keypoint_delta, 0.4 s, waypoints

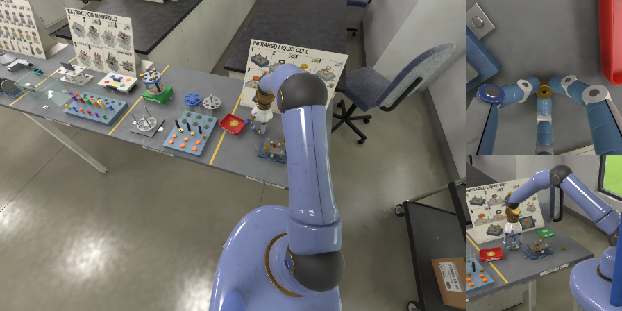R 123 686 572, 0 100 -1, -19 1 98, 13, tips 0 -14 147, 12 8 147, -13 8 146. Base. Camera 702, 0 85 53, 100 0 0

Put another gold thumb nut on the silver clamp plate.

R500496500498500513502500488t500511495i487491492m511494494 B500500500
